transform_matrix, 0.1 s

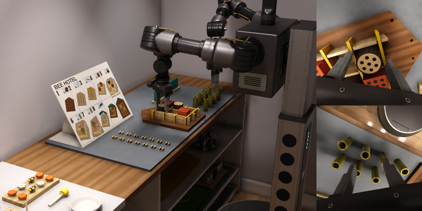R 366 -227 884, 0 0 -100, -61 79 0, 52. L 510 92 836, 0 0 -100, 87 -50 0, 68. Base. Camera -487 1998 1681, 44 -82 -36, -88 -47 0
right matrix: -0.792 -0.611 0.000 0.366 -0.611 0.792 -0.004 -0.227 0.002 -0.003 -1.000 0.884; gripper: 0.052
left matrix: 0.500 0.866 0.001 0.510 0.866 -0.500 -0.001 0.092 0.000 0.002 -1.000 0.836; gripper: 0.068
base: 0.000 0.000 0.000

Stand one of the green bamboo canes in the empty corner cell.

right matrix: -0.792 -0.611 0.000 0.378 -0.611 0.792 -0.004 -0.207 0.002 -0.004 -1.000 0.881; gripper: 0.042
left matrix: 0.500 0.866 0.002 0.510 0.866 -0.500 -0.003 0.095 -0.002 0.003 -1.000 0.860
